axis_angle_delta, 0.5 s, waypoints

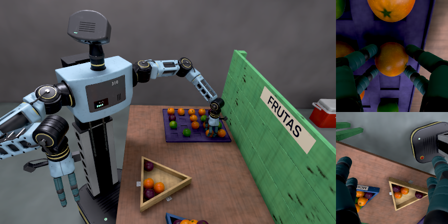R 402 -316 324, 0 0 -100, -96 29 0, 112, tips 19 -66 131, 19 66 131, -19 66 131, -19 -66 131. L 376 570 42, 0 0 -100, 79 -62 0, 38, tips 19 26 131, 19 -28 131, -19 -28 131, -19 26 131. Base. Camera 891 -398 928, -56 59 -58, 68 73 8

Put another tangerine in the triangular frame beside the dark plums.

right position: 0.0 0.0 0.0
left position: 0.0 -1.8 5.1; rotation: -0.42 0.17 -0.89 2.0; gripper: 2.1; thumb: 0.0 -0.6 -0.2; index: 0.0 1.0 -0.2; middle: 0.0 1.1 -0.3; ring: 0.0 -0.9 -0.2
base: 0.0 0.0 0.0
